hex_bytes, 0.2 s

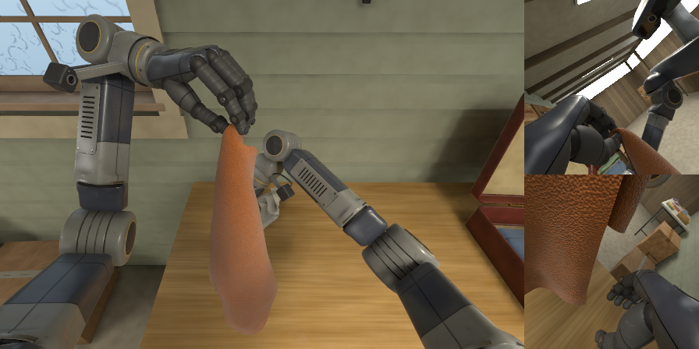R -51 505 393, 5 100 -1, -96 5 -27, 46, tips 15 16 124, 21 77 125, 4 77 125, -13 78 121, -27 80 109. L -36 155 272, 62 70 -36, -60 71 35, 0, tips 20 -46 121, 20 -62 126, 4 -54 123, -12 -53 122, -27 -55 109. Base. Head 0 40. Camera 1527, 0 65 76, 100 0 0

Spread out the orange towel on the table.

85481F7FD82A7BE7D185C800800800800800800800800800800800800800800800800800800800800800FFF800800800800800800800800800800800800800800800800800800800800
